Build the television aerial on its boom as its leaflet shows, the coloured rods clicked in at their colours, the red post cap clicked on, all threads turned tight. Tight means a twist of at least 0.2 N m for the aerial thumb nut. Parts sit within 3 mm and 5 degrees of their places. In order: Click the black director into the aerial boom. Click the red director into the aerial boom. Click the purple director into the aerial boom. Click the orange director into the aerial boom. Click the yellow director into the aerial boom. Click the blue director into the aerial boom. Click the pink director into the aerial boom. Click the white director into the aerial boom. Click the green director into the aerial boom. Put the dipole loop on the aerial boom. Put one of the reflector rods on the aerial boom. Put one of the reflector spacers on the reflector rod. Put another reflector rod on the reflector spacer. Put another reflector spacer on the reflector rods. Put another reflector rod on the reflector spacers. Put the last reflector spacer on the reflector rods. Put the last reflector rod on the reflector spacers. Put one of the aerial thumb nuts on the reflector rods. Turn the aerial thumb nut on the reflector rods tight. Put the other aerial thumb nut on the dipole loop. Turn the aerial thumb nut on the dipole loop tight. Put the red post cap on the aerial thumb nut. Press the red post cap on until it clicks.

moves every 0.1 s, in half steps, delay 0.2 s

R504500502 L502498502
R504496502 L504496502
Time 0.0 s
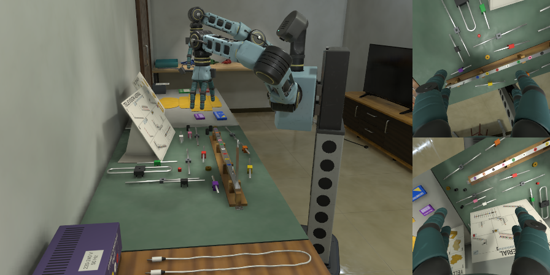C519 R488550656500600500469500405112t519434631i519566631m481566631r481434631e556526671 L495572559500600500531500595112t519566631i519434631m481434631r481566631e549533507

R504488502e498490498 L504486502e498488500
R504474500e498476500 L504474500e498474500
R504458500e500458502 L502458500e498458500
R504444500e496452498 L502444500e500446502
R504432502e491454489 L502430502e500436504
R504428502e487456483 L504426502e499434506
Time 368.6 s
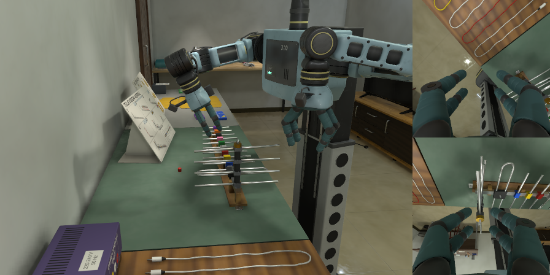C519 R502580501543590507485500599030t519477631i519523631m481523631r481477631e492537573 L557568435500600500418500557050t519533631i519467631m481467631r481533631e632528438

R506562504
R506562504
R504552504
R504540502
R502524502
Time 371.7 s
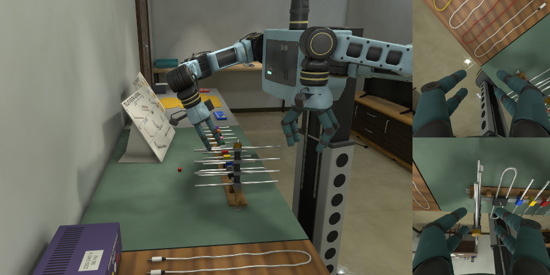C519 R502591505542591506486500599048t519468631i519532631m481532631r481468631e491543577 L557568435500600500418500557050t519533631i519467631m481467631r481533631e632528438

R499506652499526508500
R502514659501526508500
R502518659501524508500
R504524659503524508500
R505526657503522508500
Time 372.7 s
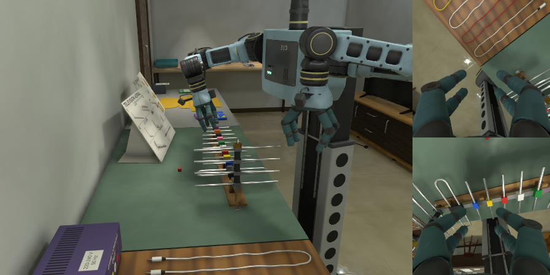C519 R501594558529595493518502598049t519467631i519533631m481533631r481467631e493543638 L557568435500600500418500557050t519533631i519467631m481467631r481533631e632528438

R509534655505522508500
R509534655505522508500
R509536653505522506500
R509534653505522506500
R511534653505522508500
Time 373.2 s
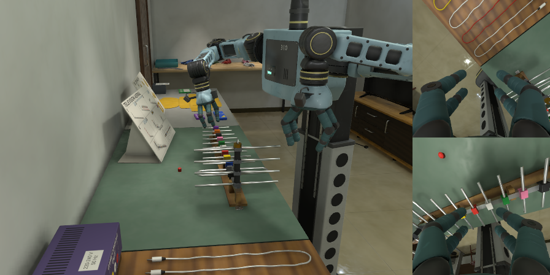C519 R503601589523597491532501595049t519467631i519533631m481533631r481467631e516533664 L557568435500600500418500557050t519533631i519467631m481467631r481533631e632528438

R511534653505522508500e624426527
R511534653505522508500e613434514
R513536652505522508500e600444505
R513536652507522509500e585452497
R513536652507522509500e571460494
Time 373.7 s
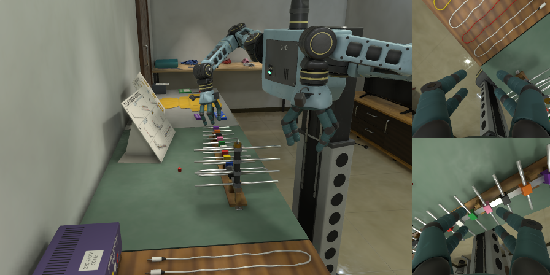C519 R504608618517598490546501589049t519467631i519533631m481533631r481467631e541517673 L557568435500600500418500557050t519533631i519467631m481467631r481533631e632528438

R513536652507522509500e557470493
R515536652507522509500e543478492
R515536652507522509500e535488495
R515536652507522507500e526498498
R517536652507524507500e516510501
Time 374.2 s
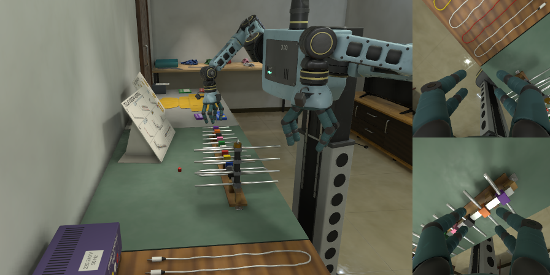C519 R507615648510599491559501581049t519467631i519533631m481533631r481467631e555510672 L557568435500600500418500557050t519533631i519467631m481467631r481533631e632528438

R517536652509524507500e512516503
R517538650509524507500e508522505 L500500500
R517540648509526509500e501530506
R518542644509526507500e493536507
R515542628511524507500e487542509
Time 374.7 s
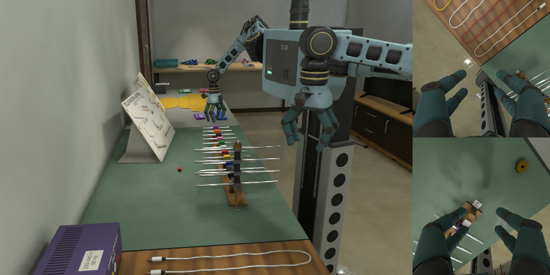C519 R510622678504600495571501570049t519467631i519533631m481533631r481467631e559511672 L557568435500600500418500557050t519533631i519467631m481467631r481533631e632528438

R513544606510522505500
R508542569508516505500
R503536536
R499524514
hold
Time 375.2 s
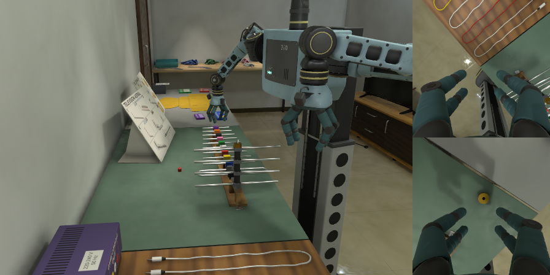C519 R514631702500600499581501558049t519467631i519533631m481533631r481467631e557519674 L557568436500600500418500557050t519533631i519467631m481467631r481533631e631528438

hold
hold
hold
R500500498
hold
hold
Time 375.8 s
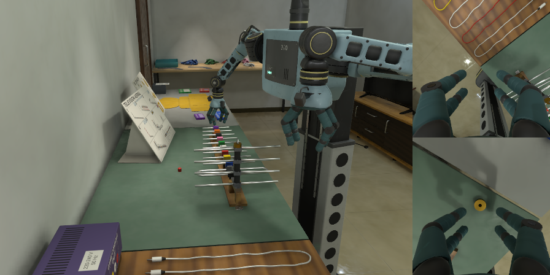C519 R513634703499600501582500557049t519467631i519533631m481533631r481467631e555521674 L557568435500600500418500557050t519533631i519467631m481467631r481533631e631528438

hold
hold
R500500496
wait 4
R500518500t500512500i500488500m500488500r500512500
R498534500
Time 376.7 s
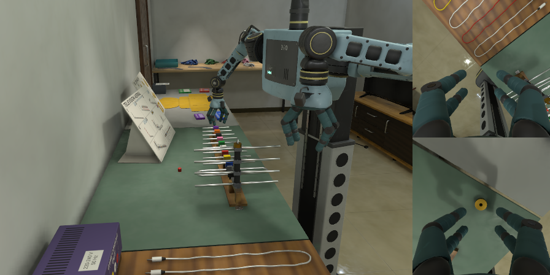C519 R513634703499600501582500557049t519467631i519533631m481533631r481467631e555521674 L557568435500600500418500557050t519533631i519467631m481467631r481533631e631528438

R498546500502500498500t500512500i500488500m500488500r500512500
R498546500t500503500i500494500m500494500r500506500
R498534500t500505498i500493498m500492498r500508498
R500520500t500505500i500496500m500495500r500505500
Rt500502500i500501500m500496500r500504500
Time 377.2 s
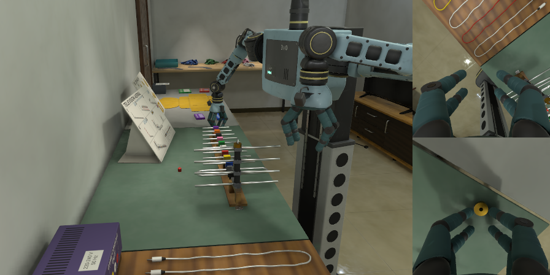C519 R513641703500600501582500557023t519480631i519520631m481520631r481480631e551525674 L557568436500600500418500557050t519533631i519467631m481467631r481533631e631528438

Rt500504499i500491498m500493498r500507498
Rt500510496i500481493m500485494r500515494
Rt500514493i500474488m500480490r500520490
R500504500t500514494i500477490
Rt500515494i500476489m500488494r500512494
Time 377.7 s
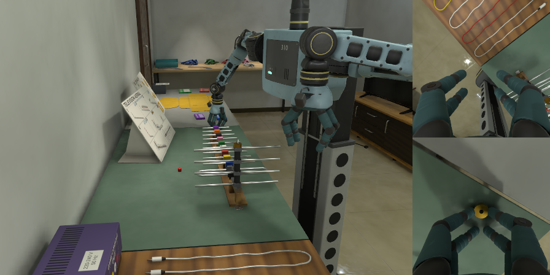C519 R513642703500600502582499557018t519483630i519517630m481508628r481492628e549526674 L557568435500600500418500557050t519533631i519467631m481467631r481533631e631528438

Ri500477490
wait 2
R500494500
R498480498498498500500
R495460488498488500500
R490438471500476500500
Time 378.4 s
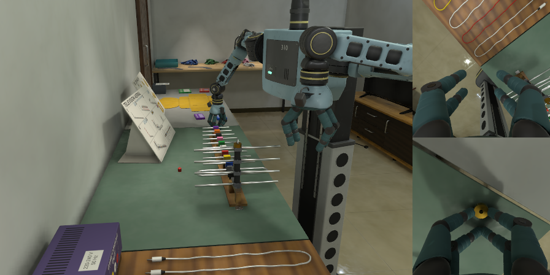C519 R513642703500600502582499557017t519483630i519517630m481506627r481494627e549526674 L557568435500600500418500557050t519533631i519467631m481467631r481533631e631528438

R481426442500452502500e541452495
R469422415500432502500e541446491
R461428390500418502500e533450491
R459436374500410500500e519458492
R459446364500408500500e509466493
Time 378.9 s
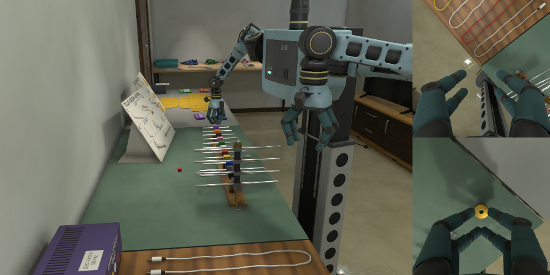C519 R510632696499600501569500572017t519484630i519517630m481506627r481494627e555518674 L557568436500600500418500557050t519533631i519467631m481467631r481533631e631528438

R464454358500406500500e500478496
R468460355500406502500
R470464353500406502500
R475470351498406502500
R479474350498404500500
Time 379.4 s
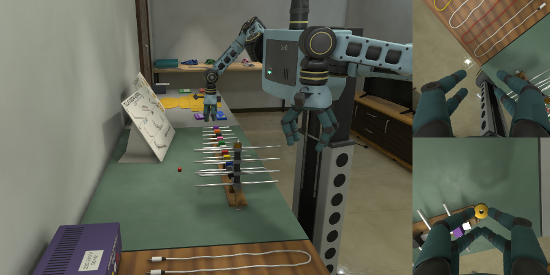C519 R502621670498600501515499599017t519484630i519517630m481506627r481494627e557512672 L557568435500600500418500557050t519533631i519467631m481467631r481533631e631528438

R485476348498404500500e457520504
R489480348500404500500
R495482349500404502500
R499484351498404502500t500514495i500476489
R503488352498404502500
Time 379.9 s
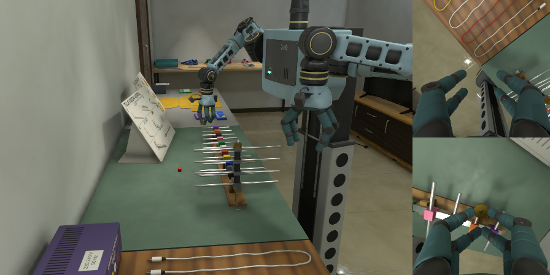C519 R498616641498600500452499588017t519484630i519517630m481506627r481494627e550513673 L557568435500600500418500557050t519533631i519467631m481467631r481533631e631528438

R507490352498404500500
R511490350498404500500
R515492351498404502500
R519492353500402502500
R523494353500402502500
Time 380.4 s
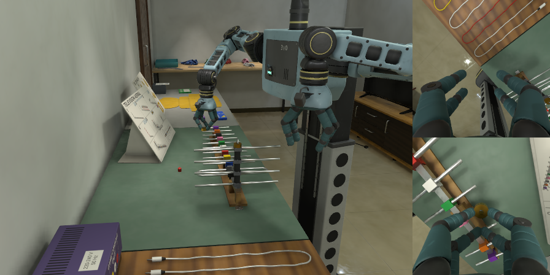C519 R498614612498600499408499540017t519483630i519517630m481506627r481494627e532523671 L556568435500600500418500557050t519533631i519467631m481467631r481533631e631528438

R527494354500404502500e381586412
R529494352498404500500
R533496354498404500500
R535496354498404500500
R539496355498404502500
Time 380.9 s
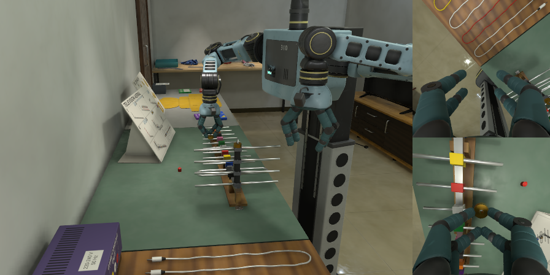C519 R501613582499600498403499475017t519483630i519517630m481506627r481494627e508541658 L556568435500600500418500557050t519533631i519467631m481467631r481533631e631528438

R541496355498402502500
R543498355498402502500
R544500357500402502500
R544502363498404500500
R541504371498406500500
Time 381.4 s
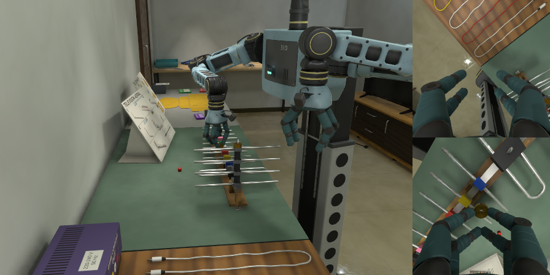C519 R508612554501600498439499421017t519483630i519517630m481506627r481494627e492552629 L556568435500600500418500557050t519533631i519467631m481467631r481533631e632528438

R535508393498416500500
R527512416498428502500
R519520447498452502500
R510524473
R505518490498490500500
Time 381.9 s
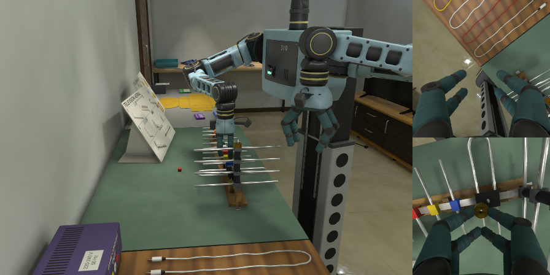C519 R515614529502600499495499400017t519483630i519517630m481506627r481494627e488554602 L557568435500600500418500557050t519533631i519467631m481467631r481533631e632528438

hold
hold
hold
hold
R500500502
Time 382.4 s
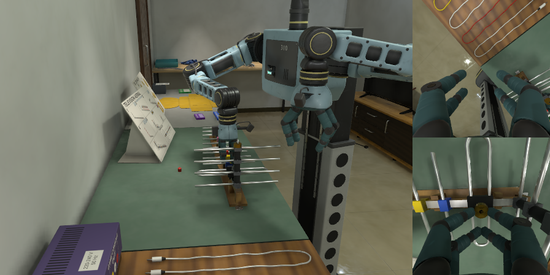C519 R516617525501600499506499400017t519483630i519517630m481506627r481494627e489555598 L557568435500600500418500557050t519533631i519467631m481467631r481533631e632528438

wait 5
R502498504
R501498506
hold
hold
hold
hold
R500500502
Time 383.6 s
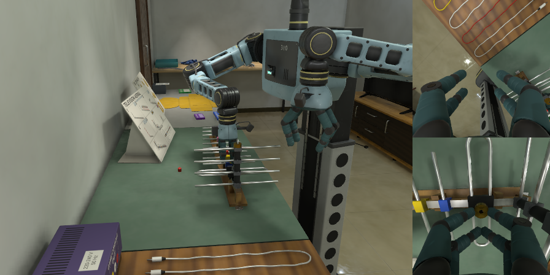C519 R516617526501600499506498400017t519483630i519517630m481506627r481494627e489555598 L557568435500600500418500557050t519533631i519467631m481467631r481533631e632528438

R500504504
R500508504
R500510504
R500512504
R500514504
R500514502
R500514502
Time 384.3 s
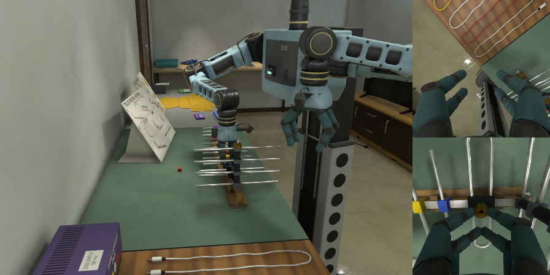C519 R515619526501600499506498400017t519483630i519517630m481506627r481494627e489555598 L557568435500600500418500557050t519533631i519467631m481467631r481533631e632528438

R502514502
R502514502
R502514502
R502512504
R502508504
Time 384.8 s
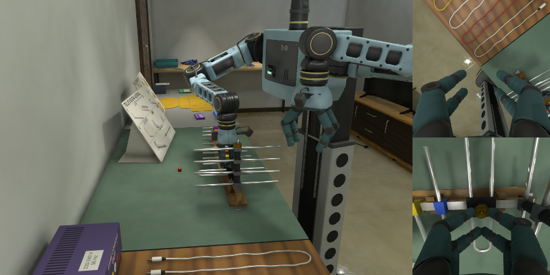C519 R515622526501600499506499400017t519483630i519517630m481506627r481494627e489556598 L557568435500600500418500557050t519533631i519467631m481467631r481533631e632528438

hold
hold
R501502508500526500500t500516494i500472486m500486492r500515492
R503504512500556498500t500517493i500470484m500484491r500516491
R504504518500596498500t500518493m500483491r500517491
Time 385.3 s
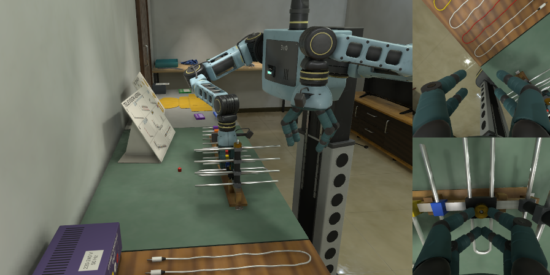C519 R515623526501600498506498400017t519484630i519517630m481505627r481494627e489557598 L557568435500600500418500557050t519533631i519467631m481467631r481533631e632528438

R508502523500626498500e518538526
R514502523500646500500i500470484m500483490e524546526
R518502522502656500500r500517490e528550524
R523502518502658500500e533550519
R527502514500660500500e535552513
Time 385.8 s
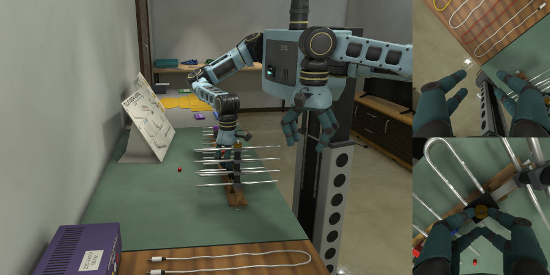C519 R517623529501600498440499420017t519484630i519517630m481505627r481495627e492561602 L556568435500600500418500557050t519533631i519467631m481467631r481533631e632528438

R527502508500660500500e540554505
R528502502500662500500e544556500
R526502496500662500500e543548490
R525502490500662500500e532534481
R523502486500662498500e518518473
